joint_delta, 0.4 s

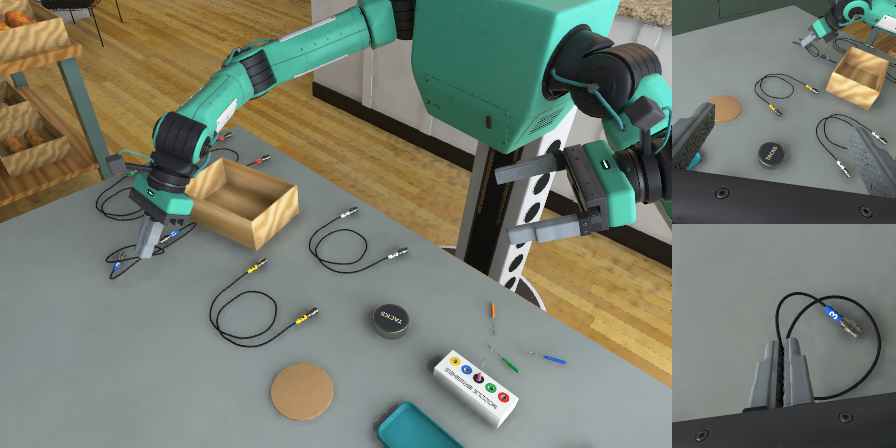R joints 72 22 -69 74 -131 71 39, 816 -104 54, 56 9 -82, 18 -98 1, 3. L joints 5 54 33 133 -83 73 -10, 464 346 268, 66 -65 -37, -70 -71 0, 110. Torso joints 577. Camera 922 599 640, -46 -61 -65, -80 60 -1

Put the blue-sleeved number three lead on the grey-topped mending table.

R477474484492469482530515
